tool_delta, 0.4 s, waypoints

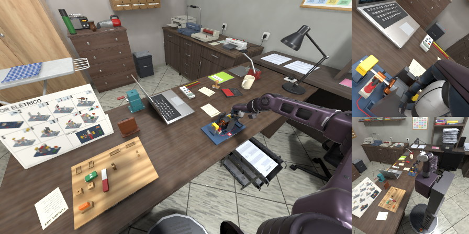R 308 483 456, 0 100 0, -52 0 85, 1, tips 12 30 104, 13 48 106, 5 38 53, -8 34 48, -18 34 44. Base. Head -13 46. Camera 618, 0 72 70, 100 0 0

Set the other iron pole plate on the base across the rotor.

R501502502500500500499t504521491i504479491m500499501r500501499l500501499 B500500500
